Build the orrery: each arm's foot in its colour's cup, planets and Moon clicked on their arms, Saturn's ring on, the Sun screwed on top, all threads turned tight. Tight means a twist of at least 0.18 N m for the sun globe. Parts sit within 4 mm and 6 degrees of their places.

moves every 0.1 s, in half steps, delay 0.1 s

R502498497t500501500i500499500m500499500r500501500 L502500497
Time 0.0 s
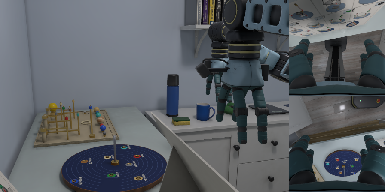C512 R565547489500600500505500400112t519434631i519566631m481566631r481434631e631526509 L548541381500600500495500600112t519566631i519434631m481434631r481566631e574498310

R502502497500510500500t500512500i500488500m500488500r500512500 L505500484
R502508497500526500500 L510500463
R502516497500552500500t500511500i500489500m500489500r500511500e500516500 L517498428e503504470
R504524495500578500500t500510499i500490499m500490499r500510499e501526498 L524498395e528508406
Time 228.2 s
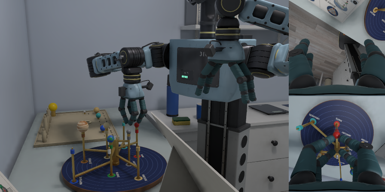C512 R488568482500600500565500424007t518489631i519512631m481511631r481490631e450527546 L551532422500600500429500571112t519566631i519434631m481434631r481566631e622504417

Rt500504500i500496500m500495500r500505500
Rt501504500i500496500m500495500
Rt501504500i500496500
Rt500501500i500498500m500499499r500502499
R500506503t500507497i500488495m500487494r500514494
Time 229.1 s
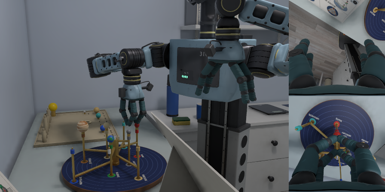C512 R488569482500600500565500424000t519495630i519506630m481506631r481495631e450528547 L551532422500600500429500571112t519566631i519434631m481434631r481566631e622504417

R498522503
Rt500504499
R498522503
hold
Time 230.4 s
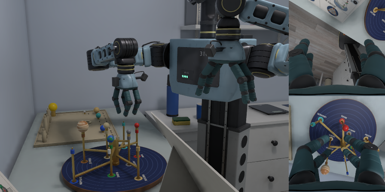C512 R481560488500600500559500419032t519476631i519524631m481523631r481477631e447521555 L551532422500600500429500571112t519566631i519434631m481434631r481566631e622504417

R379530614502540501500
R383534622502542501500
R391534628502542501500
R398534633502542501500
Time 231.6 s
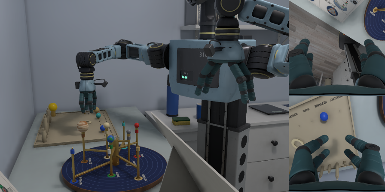C512 R435576552501600499494499400035t519475631i519526631m481526631r481474631e474512617 L551532422500600500429500570112t519566631i519434631m481434631r481566631e622504417

R474534665503542502500e579472542
R482534667503542502500e572482534
R490532667502542501500
R497532668502540501500
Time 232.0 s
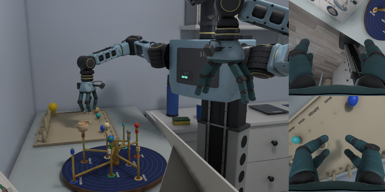C512 R429582578500600499471499404035t519475631i519526631m481526631r481474631e487507625 L551532422500600500429500570112t519566631i519434631m481434631r481566631e622504417

R504530658502538501500
R509526644503534500500
R511520616503526500500
R511514586502518501500
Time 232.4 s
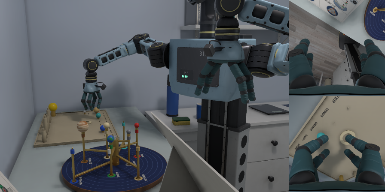C512 R429587604500600499450499413035t519475631i519526631m481526631r481474631e497505628 L551532422500600500429500570112t519566631i519434631m481434631r481566631e622503417

R507508550502512501500
hold
hold
R503500502
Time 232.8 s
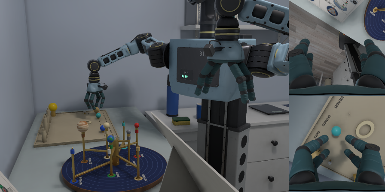C512 R430589615500600500443500418035t519475631i519526631m481526631r481474631e500505629 L551532422500600500429500570112t519566631i519434631m481434631r481566631e622503417

hold
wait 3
R502498497
hold
hold
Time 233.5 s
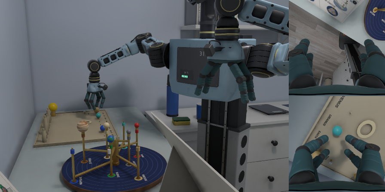C512 R430589616500600500443500418035t519475631i519526631m481526631r481474631e500504629 L551532422500600500429500571112t519566631i519434631m481434631r481566631e622503417

hold
hold
R503524500
R503548500
R503558500e480518497
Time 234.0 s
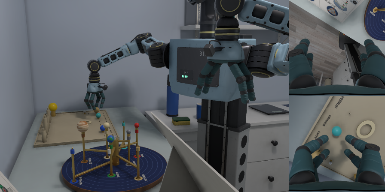C512 R430590615500600500443500418035t519475631i519526631m481526631r481474631e500505629 L551532422500600500429500571112t519566631i519434631m481434631r481566631e622503417

R503552500e486522499
R503538500e488516499
R502524501
R503512500
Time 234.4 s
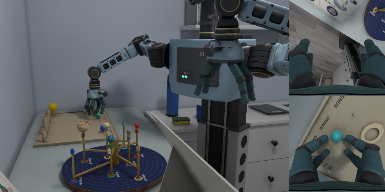C512 R431599615500600500443500418035t519475631i519526631m481526631r481474631e497507629 L550532422500600500429500570112t519566631i519434631m481434631r481566631e622504416

hold
hold
hold
Rt500506500i500495500m500495500r500506500
hold
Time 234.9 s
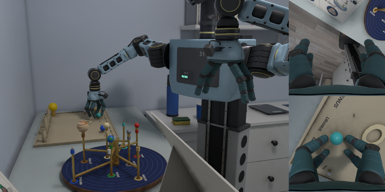C512 R431601615500600500443500418035t519475631i519526631m481526631r481474631e496508629 L551532422500600500429500570112t519566631i519434631m481434631r481566631e622504417

Rt500506500i500495500m500495500r500506500
Rt500506500i500495500m500495500r500506500
Rt500501500i500495500m500495500r500506500
Ri500499500m500495500r500506500
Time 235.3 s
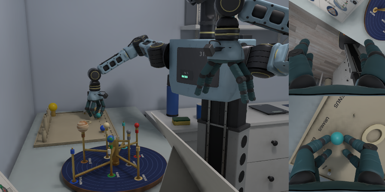C512 R431600615500600500443500418024t519481632i519521631m481520631r481481631e496508629 L551532422500600500429500571112t519566631i519434631m481434631r481566631e622504417

Rm500495500r500506499
Ri500500499m500495500r500506499
Rm500495500r500506500
Rm500495500
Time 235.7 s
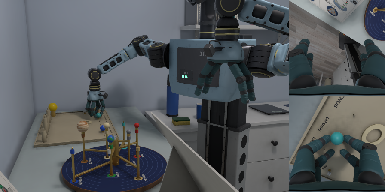C512 R431600615500600500443500418024t519480632i519521631m481515631r481487631e496508629 L551532422500600500429500571112t519566631i519434631m481434631r481566631e622504417

Rm500495500r500504500
Rm500495500r500505500
Rm500495500
Rm500495500
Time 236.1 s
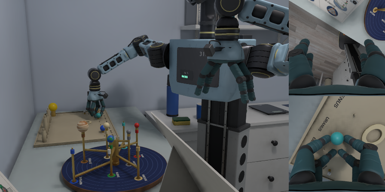C512 R431600615500600500443500418025t519480632i519521631m481509631r481493631e496508629 L551532422500600500429500571112t519566631i519434631m481434631r481566631e622504417

Rt500505498i500496499m500496498r500504498
Rt500508497i500490497m500492495r500509495
R502496501t500506498i500492498m500494496r500507496
R501486498498498499500i500492498
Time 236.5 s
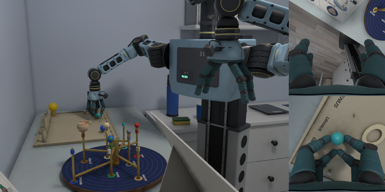C512 R431601615500600500443500418023t519482631i519521631m481507631r481495631e496508629 L551532422500600500429500570112t519566631i519434631m481434631r481566631e622504417

R500474493498496499500t500505499i500492498m500493497r500506497
R499462462500484500500i500491498r500507497
R494458425500468500500
R491458386500452500500t500506498i500491497m500492497
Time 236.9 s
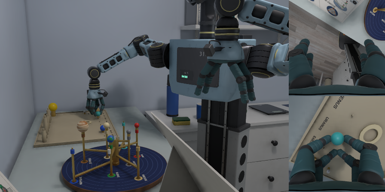C512 R430597614500600500445500416022t519482631i519520631m481507630r481495630e497507629 L551532422500600500429500570112t519566631i519434631m481434631r481566631e622504416

R491460358500440500500i500490497r500508496
R499462344500434500500t500507498i500489497m500490496r500509496
R506464339500428500500t500508498i500487496m500489495r500511495
R514464338498426499500t500509497i500485495m500488494r500513494e436524472
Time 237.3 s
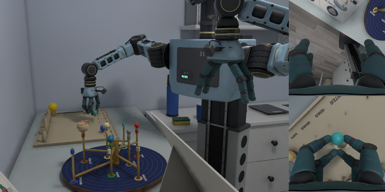C512 R428591593500600500472500404022t519482631i519520631m481507630r481495630e491507627 L551532422500600500429500570112t519566631i519434631m481434631r481566631e622504416

R523464340498426499500t500510497i500484494m500486493r500514493
R534462341498424499500t500511496r500515492
R545460344497424500500
R557460348497422500500i500483494
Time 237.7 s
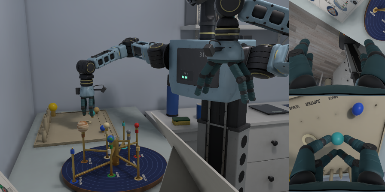C512 R431585567500600501514501401021t519483631i519520631m481507630r481495630e480511622 L551532422500600500429500571112t519566631i519434631m481434631r481566631e622504417

R566462352497422500500
R575462356498422499500
R584462361498424499500
R595462366498424499500e423530410
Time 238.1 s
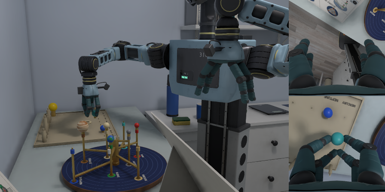C512 R440579542500600500555500416021t519483631i519520631m481507630r481496630e468515613 L551532422500600500429500571112t519566631i519434631m481434631r481566631e622504417

R602462374500426500500e427526398
R610462380500426500500e432522384
R615464386498428499500e440518370
R614466398498434499500e451512368
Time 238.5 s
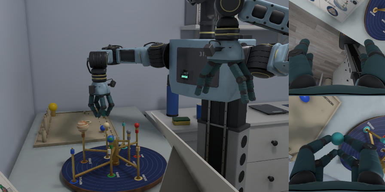C512 R456573520500600501584501446021t519483631i519520631m481507630r481496630e455520596 L551532422500600500429500571112t519566631i519434631m481434631r481566631e622504417

R609472412498440499500
R590476433498452499500
R569484452498466499500
R542490474498480499500
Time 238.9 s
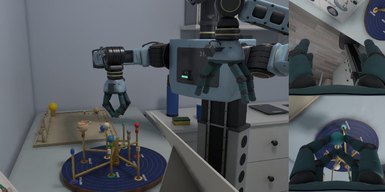C512 R473568505500600501598501479021t519483631i519520631m481507630r481496630e448522576 L551532422500600500429500571112t519566631i519434631m481434631r481566631e622504417

R521494488
hold
hold
hold
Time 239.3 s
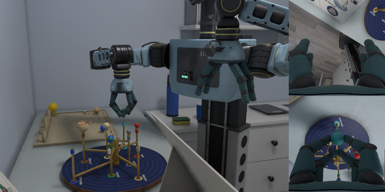C512 R478567501500600500599500487021t519483631i519520631m481507630r481496630e447522570 L551532422500600500429500571112t519566631i519434631m481434631r481566631e622504417

hold
hold
R500500503
R499500504
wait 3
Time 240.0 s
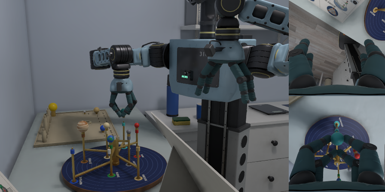C512 R478567501500600500599500487021t519483631i519520631m481507630r481496630e447522570 L551532422500600500429500570112t519566631i519434631m481434631r481566631e622504417

R500510503
R500518503
R500522503
R500518503
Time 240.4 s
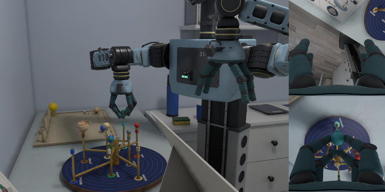C512 R478569501500600500599500487021t519483631i519520631m481507630r481496630e447523571 L551532422500600500429500571112t519566631i519434631m481434631r481566631e622504417

R500514503t500510497i500483493
R500510503
R502508501
R502506501
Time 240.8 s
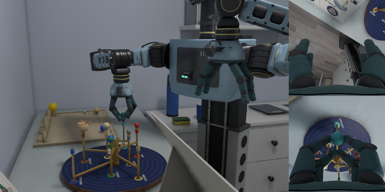C512 R478571501500600500599500487021t519482631i519519631m481507630r481496630e448524571 L551532422500600500429500571112t519566631i519434631m481434631r481566631e622504417

R502506501
hold
hold
hold
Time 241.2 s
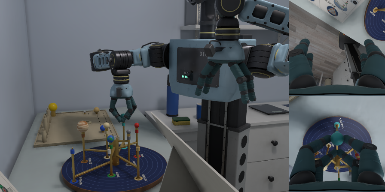C512 R478572501500600500599500487021t519482631i519519630m481507630r481496630e448524571 L551532422500600500429500570112t519566631i519434631m481434631r481566631e622504417

Rt500508498i500487496m500489495r500511495
Rt500503499i500496498m500496498r500504498
Rt500499500i500501500m500501500r500499500
Rt500497500i500503500m500503500r500497500
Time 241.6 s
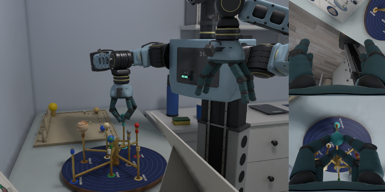C512 R478572501500600500599500487022t519482631i519520631m481507631r481495631e448524571 L551532422500600500429500571112t519566631i519434631m481434631r481566631e622504417

Rt500495500i500505500m500505500r500495500
Rt500490499i500511500m500516500r500483500
Rt500494499i500508500r500483500
Rt500499500i500502500
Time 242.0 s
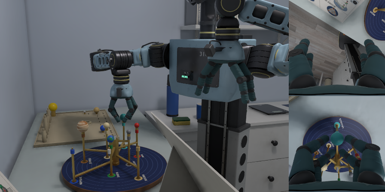C512 R478572501500600500599500487036t519474631i519527631m481516631r481486631e448524571 L551532422500600500429500571112t519566631i519434631m481434631r481566631e622504417

R500496503i500496500r500493500
R500484503
R502472501
R502466501m500501500
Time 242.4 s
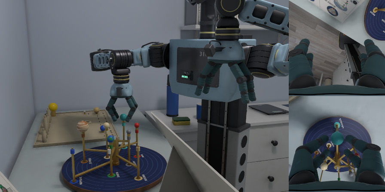C512 R477570501500600500599500487034t519475631i519525631m481524631r481476631e447523571 L551532422500600500429500571112t519566631i519434631m481434631r481566631e622504417

R502468501
R502478501
hold
hold
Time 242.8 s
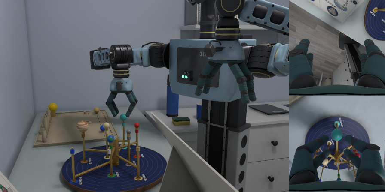C512 R478566501500600500599500487033t519475631i519525631m481525631r481476631e447522571 L551532422500600500429500571112t519566631i519434631m481434631r481566631e622504417

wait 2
Rt500505500i500496500m500496500r500505500
hold
Rt500505500m500496500
Rt500505500i500496500m500496500r500505500
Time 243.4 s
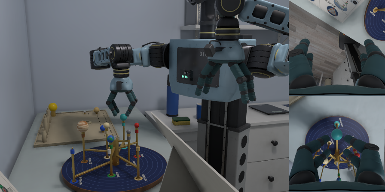C512 R478566501500600500599500487027t519479631i519522631m481523631r481479631e447522570 L551532422500600500429500571112t519566631i519434631m481434631r481566631e622504417

Rt500505500i500496500m500496500r500505500
Rt500505500m500496500
Rt500505500i500496500m500496500r500505500
Rt500505500i500496500m500496500r500504500
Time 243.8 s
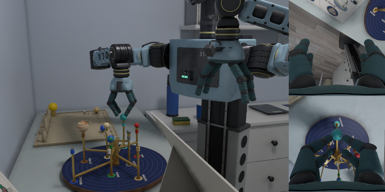C512 R478566501500600500599500487018t519484631i519518631m481518631r481484631e447522570 L551532422500600500429500571112t519566631i519434631m481434631r481566631e622504417

Rt500505500m500496500r500504500
Rt500505499i500496500m500496500r500505500
Rt500505499i500496500m500496500
Rt500505500m500496500r500505500
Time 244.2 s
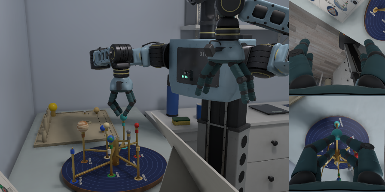C512 R478566501500600500599500487008t519490631i519514631m481514631r481488631e447522570 L551532422500600500429500570112t519566631i519434631m481434631r481566631e622504417

Ri500496500m500501500r500505500
Ri500496500r500505500
R502502501t500501500
R502508501t500501500i500496500
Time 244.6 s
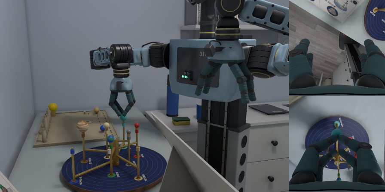C512 R478566501500600500599500487000t519495631i519510631m481512631r481494631e447522570 L551532422500600500429500571112t519566631i519434631m481434631r481566631e622504417

R500512500i500496500
R502516501i500495500
R502518501t500503499i500495498m500495499r500505498
R502520501t500509496i500485492m500485494r500515493
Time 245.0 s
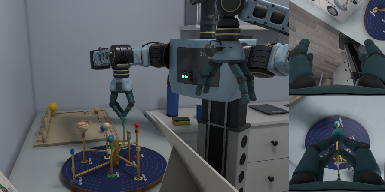C512 R478567501500600500599500487000t519496631i519509632m481514631r481496631e447522570 L551532422500600500429500571112t519566631i519434631m481434631r481566631e622504417

R499522502t500505498i500491496m500492497r500508497
R499522502i500491496
R499522502r500505497
hold
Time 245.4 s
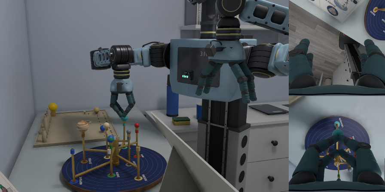C512 R478567501500600501599500487000t519497630i519510631m481511630r481499630e447523570 L551532422500600500429500570112t519566631i519434631m481434631r481566631e622504417

R499522502497500500500
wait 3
R499500502t500501500i500492497m500496498r500502498
R498476503t500491502i500501499m500504500r500492501
R490448507497506500500t500481502i500511500m500512501r500480502
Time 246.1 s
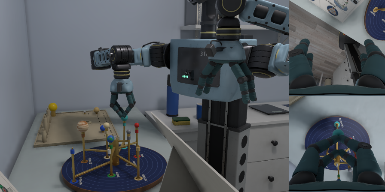C512 R478567501500600501599500487000t519498629i519511631m481511630r481498630e447523570 L551532422500600500429500570112t519566631i519434631m481434631r481566631e622504417

R478430519497512500500t500479501i500516500m500515501r500478501
R455454544497526500500i500514501m500512501
R431494566500540500500
R410538590500554500500
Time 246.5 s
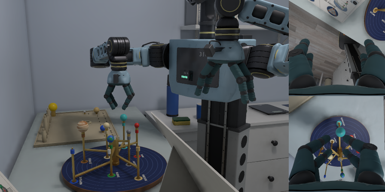C512 R474559503500600500598500482029t519477631i519522631m481523631r481479631e447520573 L551532422500600500429500571112t519566631i519434631m481434631r481566631e622504417

R401564606500562500500r500498500
R403580620502568501500
R413584630502568501500
R427584638502570501500
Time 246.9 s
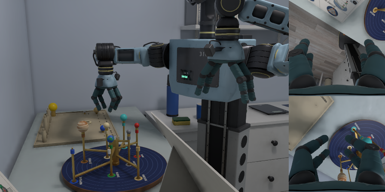C512 R459567519500600499587499451034t519475631i519525631m481525631r481475631e455519595 L551532422500600500429500571112t519566631i519434631m481434631r481566631e622504417

R439582642502568501500
R451576638502564501500e587468590
R464570628502558501500
R476556605500546503500
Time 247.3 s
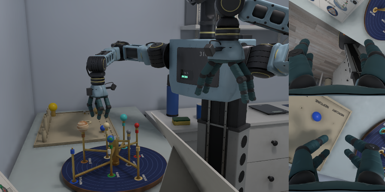C512 R448581541501600500563499422034t519475631i519525631m481525631r481475631e469514614 L551532422500600500429500570112t519566631i519434631m481434631r481566631e622504417

R486540579502534501500
R494522548502520501500
R498510523
hold
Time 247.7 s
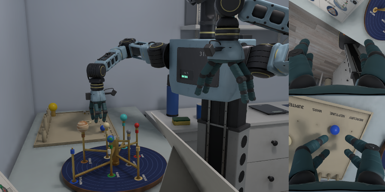C512 R445589556500600500544500410034t519475631i519525631m481525631r481475631e478511621 L551532422500600500429500570112t519566631i519434631m481434631r481566631e622504417

hold
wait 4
R503500500
hold
hold
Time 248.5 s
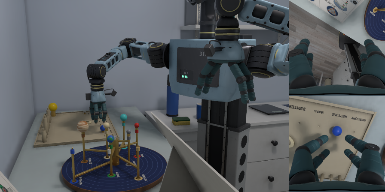C512 R445589556500600500542500409034t519475631i519525631m481525631r481475631e479511621 L551532422500600500429500571112t519566631i519434631m481434631r481566631e622504417

R503524500
R504546501
R504558501
R502552501
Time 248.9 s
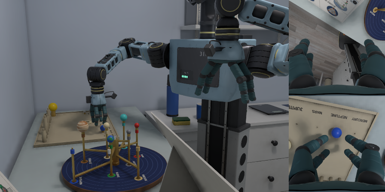C512 R445594556500600500543500409034t519475631i519525631m481525631r481475631e477511620 L551532422500600500429500571112t519566631i519434631m481434631r481566631e622504417

R502538501
R502524501499500502500
hold
hold
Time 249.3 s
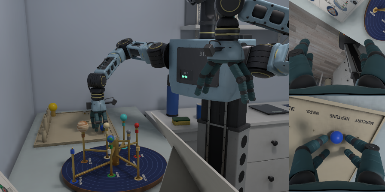C512 R445600556500600500543500409034t519475631i519525631m481525631r481475631e475512619 L551532422500600500429500571112t519566631i519434631m481434631r481566631e622504417

R502502501
hold
R502500501
hold
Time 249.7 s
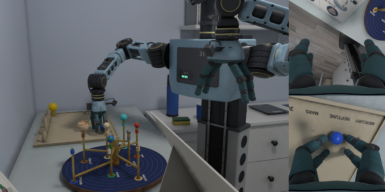C512 R445601556500600500543500410034t519475631i519525631m481525631r481475631e475512618 L551532422500600500429500570112t519566631i519434631m481434631r481566631e622504417

Rt500505500i500495500m500495500r500504500
hold
Rt500505500i500495500m500495500r500504500
Rt500505500i500495500m500495500r500504500
Rt500505500i500495500m500495500r500504500
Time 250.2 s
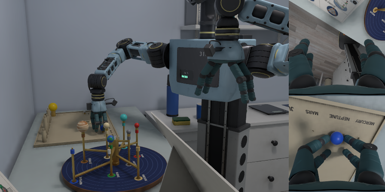C512 R445600556500600500543500410025t519479631i519521631m481521631r481478631e475512619 L551532422500600500429500571112t519566631i519434631m481434631r481566631e622504417

Rt499500500i500499500m500495500r500504500
Rm500495500r500504500
Rt500499499m500495500r500504500
Rm500495500r500504500
